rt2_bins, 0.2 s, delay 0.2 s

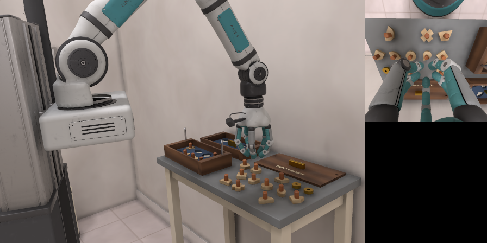R 541 76 106, -1 1 -100, 54 84 0, 27, tips 0 -21 146, 20 -7 146, 13 17 147, -13 18 147, -21 -7 147. Base. Camera 136 -840 463, 19 95 -24, 97 -21 -8

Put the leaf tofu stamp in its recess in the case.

0 138 99 114 128 127 122 211 128 128 128 128 128 128 128 128 128 128 128 128 128 128 128 128 128 128
